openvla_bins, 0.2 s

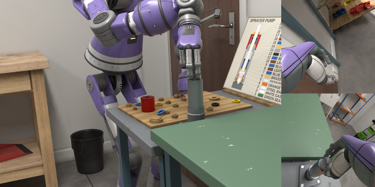R 152 -56 1036, 7 97 22, -23 23 -95, 26, tips 10 26 124, 25 66 125, 6 67 125, -10 41 57. L 318 271 1807, 7 97 22, -61 -13 78, 34, tips 15 -22 124, 21 -72 125, 4 -71 126, -12 -72 122. Base. Camera 1121, -7 -97 -22

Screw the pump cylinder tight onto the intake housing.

129 128 128 128 131 128 30 128 128 128 128 128 128 128 128 128 128 129 127 128 128 128 128 128 128 91 128 128 128 128 128 128 128 128 128 128 128 128 128 128 128
